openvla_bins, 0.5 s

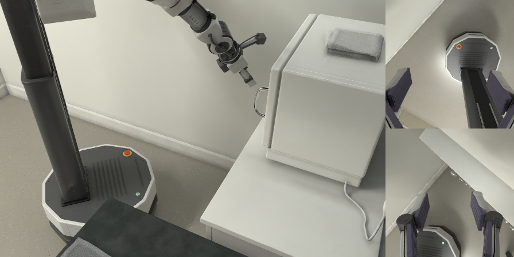R 170 -168 1171, 47 33 82, 33 79 -51, 57. L -140 -620 1659, 2 78 63, 30 60 -75, 96. Camera 1642, -2 -78 -63

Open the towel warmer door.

126 143 139 125 188 113 111 128 127 128 128 128 128 255
